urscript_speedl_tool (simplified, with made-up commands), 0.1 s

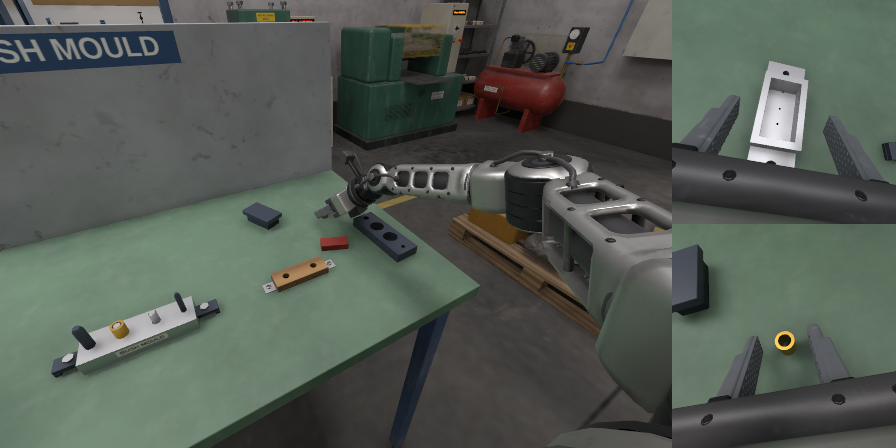R -25 409 638, -61 64 47, 62 0 79, 46. L -563 364 162, -28 64 71, 93 0 37, 84. Base. Camera 1316, 0 58 81, 100 0 0

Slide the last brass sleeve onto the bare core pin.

right: speedl(in_tool([-0.004, 0.002, 0.028, 0.00, 0.00, 0.00]), a=5)
right: rq_move(150)
left: speedl(in_tool([0.000, 0.000, 0.000, 0.00, 0.00, 0.00]), a=5)
left: rq_move(60)
set_base([0.000, 0.000, 0.00])
